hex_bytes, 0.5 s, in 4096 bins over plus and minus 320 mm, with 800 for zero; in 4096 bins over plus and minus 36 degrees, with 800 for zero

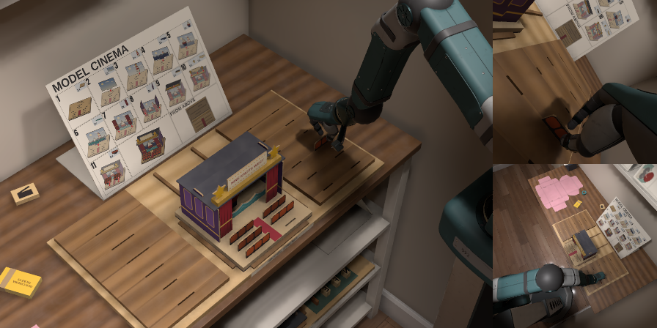R 188 1319 1343, 14 96 23, -72 -6 69, 3, tips 15 34 124, 16 60 126, 6 44 74. Base. Camera 1380, 0 73 69, 100 0 0

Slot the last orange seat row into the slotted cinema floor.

8097FD82980480B7F7FFF8038107FE8087DB7FF800800800800800800
